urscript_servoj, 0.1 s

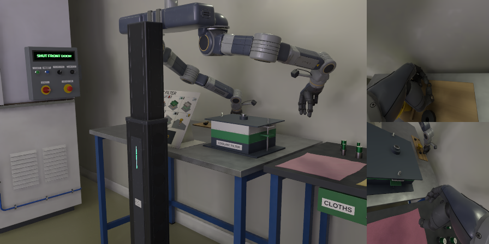R joints 98 83 -100 80 122 -67 -77, 372 -477 1057, 0 0 -100, 66 76 0, 52, tips 15 13 124, 23 80 126, 7 80 125, -10 41 66, -22 40 59. L joints -2 61 -93 26 35 -56 91, 671 117 872, 2 1 -100, -81 -59 -2, 3, tips 18 -33 106, 19 -58 108, 6 -44 65, -10 -41 58, -22 -41 53. Torso joints 731. Base. Camera -962 -1181 1270, 66 73 -17, 74 -67 -1
servoj([1.7147, 1.4521, -1.7380, 1.3961, 2.1207, -1.1742, -1.3479]) # right
rq_move(117) # right
set_thumb([0.015, 0.013, 0.124]) # right
set_index([0.023, 0.080, 0.126]) # right
set_middle([0.007, 0.080, 0.125]) # right
set_ring([-0.010, 0.041, 0.066]) # right
set_little([-0.022, 0.040, 0.059]) # right
servoj([-0.0378, 1.0727, -1.6195, 0.4584, 0.6092, -0.9733, 1.5880]) # left
rq_move(248) # left
set_thumb([0.018, -0.033, 0.106]) # left
set_index([0.019, -0.058, 0.108]) # left
set_middle([0.006, -0.044, 0.065]) # left
set_ring([-0.010, -0.041, 0.058]) # left
set_little([-0.022, -0.041, 0.053]) # left
set_torso([0.731])
set_base([0.000, 0.000, 0.0000])

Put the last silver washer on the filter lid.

servoj([1.7158, 1.4521, -1.7379, 1.3965, 2.1207, -1.1743, -1.3484]) # right
rq_move(116) # right
set_thumb([0.015, 0.014, 0.124]) # right
set_ring([-0.010, 0.041, 0.065]) # right
set_little([-0.021, 0.040, 0.058]) # right
servoj([-0.0122, 1.0846, -1.6179, 0.5064, 0.6033, -1.0032, 1.5881]) # left
rq_move(255) # left
set_thumb([0.018, -0.036, 0.105]) # left
set_index([0.019, -0.055, 0.106]) # left
set_middle([0.006, -0.045, 0.064]) # left
set_little([-0.021, -0.040, 0.053]) # left
set_base([0.000, 0.000, 0.0001])
